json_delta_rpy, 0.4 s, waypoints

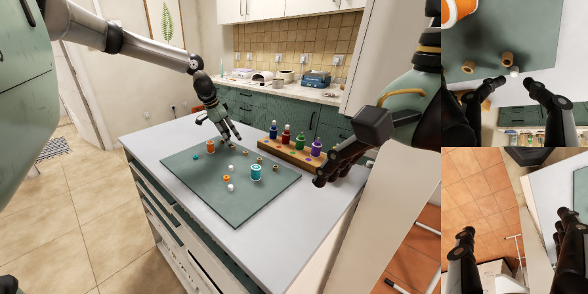R 446 -189 245, 0 0 -100, 0 100 0, 126, tips 0 -75 145, 23 74 147, 0 74 147, -23 74 147. L 564 451 46, 35 -4 -94, 9 100 -1, 27, tips 0 23 145, 23 -102 129, 0 -21 147, -23 -101 131. Base. Camera 211 -253 422, 36 79 -49, 90 -44 -5

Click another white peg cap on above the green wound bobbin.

{"right": {"position": {"x": 0.0, "y": -0.6, "z": -0.1}, "rotation": {"roll": 0.1, "pitch": -0.1, "yaw": 0.0}}, "left": {"position": {"x": -0.8, "y": -1.3, "z": -17.0}, "rotation": {"roll": -0.2, "pitch": -0.1, "yaw": -0.7}, "grip": 0.12, "thumb": {"thumb_x": 0.0, "thumb_y": -5.0, "thumb_z": 0.0}, "index": {"index_x": 0.0, "index_y": -0.1, "index_z": -0.1}, "middle": {"middle_x": 0.0, "middle_y": 7.1, "middle_z": -0.5}, "ring": {"ring_x": 0.0, "ring_y": -1.7, "ring_z": -1.6}}, "base": {"forward": -0.2, "left": 0.4, "turn_left": 0.0}}
